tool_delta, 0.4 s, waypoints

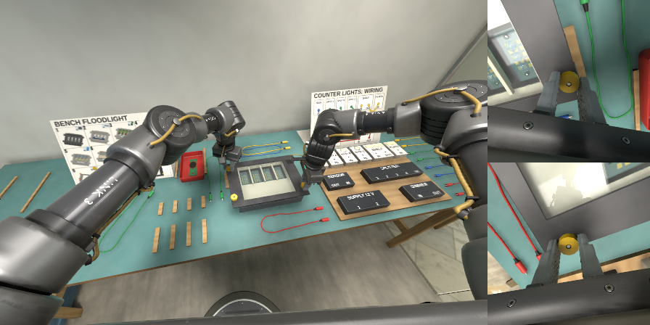R 248 592 420, 1 100 0, -3 0 100, 25. L -66 593 512, 0 100 0, -94 0 33, 24. Base. Camera 1533, 0 74 67, 100 0 0

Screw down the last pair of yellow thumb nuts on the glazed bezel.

R500500500501501611495 L500501499500500611495 B500500500
